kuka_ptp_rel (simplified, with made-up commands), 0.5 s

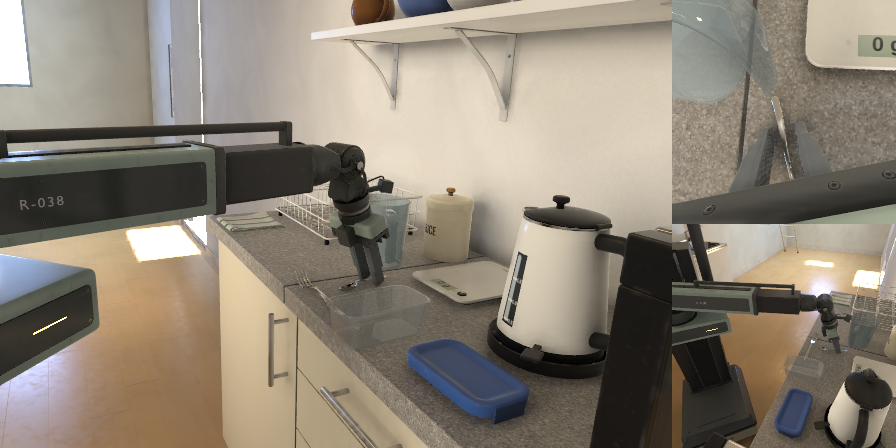R joints -61 152 0 -68 0, 416 673 16, 18 32 -93, 88 -48 0, 27. Torso joints 604. Camera 650 -329 393, -29 92 -26, 95 31 3

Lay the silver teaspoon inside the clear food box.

GRIP(0.0)
SET_torso({t1 1.2})
